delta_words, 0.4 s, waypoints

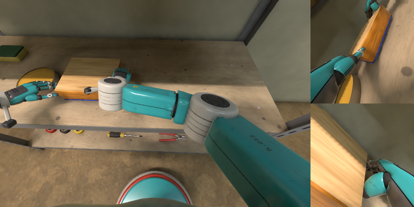R -119 332 275, -17 93 32, 9 -31 95, 63, tips 8 -7 81, 13 71 82, 3 70 83, -8 70 80, -19 69 68. L -334 335 208, 15 96 25, -50 29 -81, 12, tips 45 -58 57, 12 -78 78, 4 -82 82, -13 -77 78, -28 -65 67. Head 2 60. Camera 364, 0 87 50, 100 0 0

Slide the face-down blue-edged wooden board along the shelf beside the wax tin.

R left 12 up 1 near 3 tipaway 0t515498499i507494502 L left 1 up 1 near 3 cw 1 tipright 1 open 5t500501500i526492487m500500500r500500500l499500500
